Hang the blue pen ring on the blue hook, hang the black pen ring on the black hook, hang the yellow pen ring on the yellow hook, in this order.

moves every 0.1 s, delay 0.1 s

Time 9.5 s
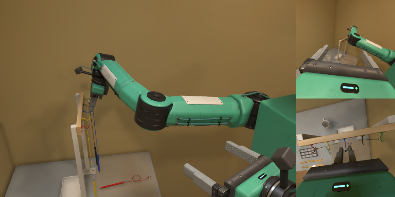C527 R438644508466594494483500599016e505603432 L527589361440507580580502560110e584666278

R498505500
R498505500
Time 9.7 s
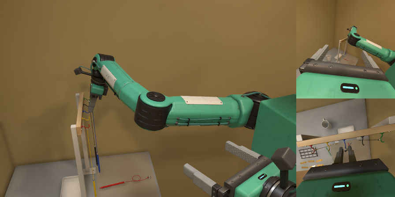C527 R437645508466594494483500599016e504603433 L527589361440507580580502560110e584666278

R499504500
R499504500500500501500
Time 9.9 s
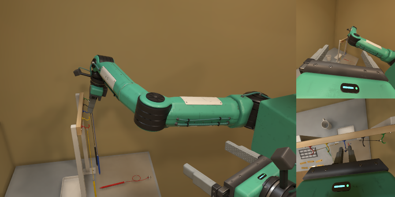C527 R437646508466594494483500599016e504604433 L527589361440507580580502560110e584666278

R499504500499500505500
R500503499499500509500
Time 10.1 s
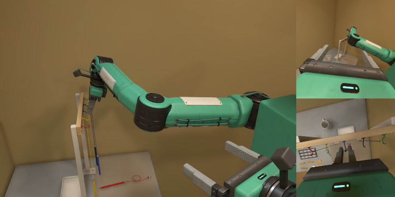C527 R436648508466594494483500599016e504605433 L527589361440507580580502560110e584666278

R500502499498500514500
R499502499497500517500e503496494
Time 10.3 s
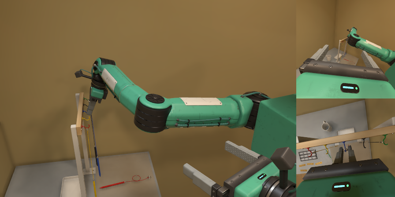C527 R436649508460591493483500599016e504605432 L527589361440507580580502560110e584666278

R499502500497500518500
R498501500497500519500
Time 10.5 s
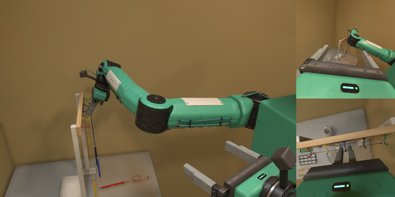C527 R435649507449586491483500599016e505604430 L527589361440507580580502560110e584666278

R498501500497500519500
R498501500497500519500
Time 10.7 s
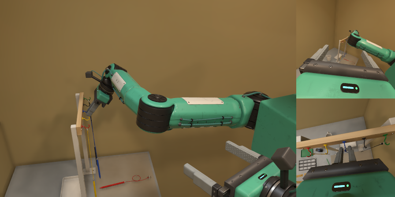C527 R434650507435575489483500599016e506603428 L528589361440507580580502560110e584666278

R499501500497500517500
R500500500498500514500
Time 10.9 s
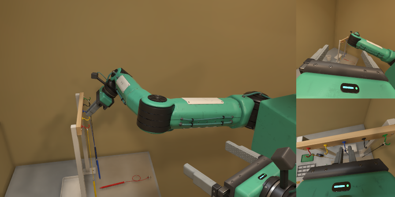C527 R434650507428568488483500599016e506604428 L527589361440507580580502560110e584666278

R501500501499500508500
hold
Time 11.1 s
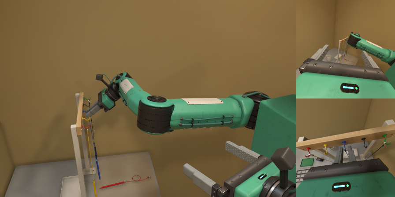C527 R433650507420558487483499599016e506605428 L527589361440507580580502560110e584666278

hold
hold
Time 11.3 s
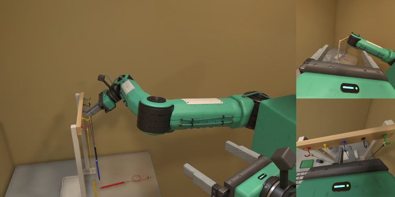C527 R433651507419558487483499599016e506605428 L527589361440507580580502560110e584666278

hold
R501499500500500500517
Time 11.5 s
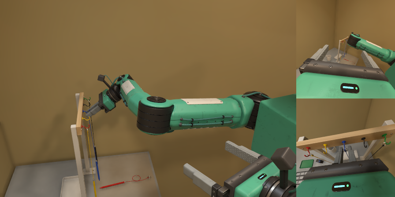C527 R433651507419558487483499599016e506605428 L527589361440507580580502560110e584666278

hold
hold
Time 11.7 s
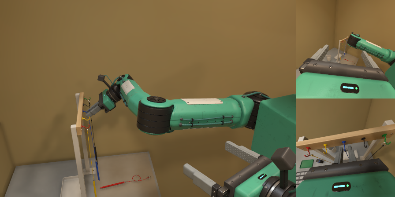C527 R433651507419558487483499599027e506605428 L527589361440507580580502560110e584666278

R502499500
hold
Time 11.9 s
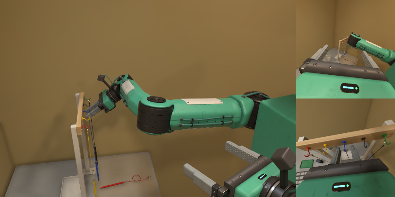C527 R433651507419558487483499599033e506605428 L527589361440507580580502560110e584666278

R504499499
R506499499
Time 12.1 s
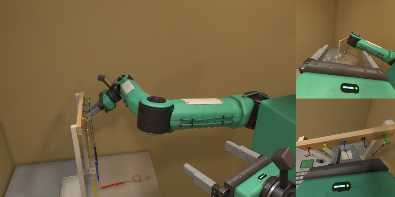C527 R433651507419558487483499599033e506605428 L527589361440507580580502560110e584666278

R511498502
R515496507499501500500
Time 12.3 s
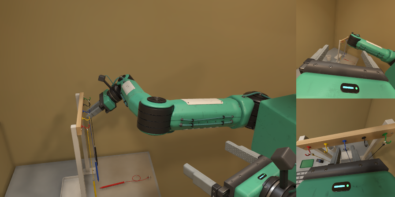C527 R434651507420558486483499599033e506605428 L527589361440507580580502560110e584666278

R517495514499502500500e499493505
R515496523500504500500
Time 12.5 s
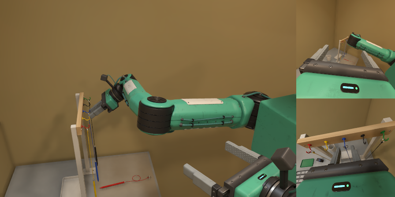C527 R437650508419558487484500599033e506604428 L527589361440507580580502560110e584666278

R509498537500506500500
R501499548500509500500
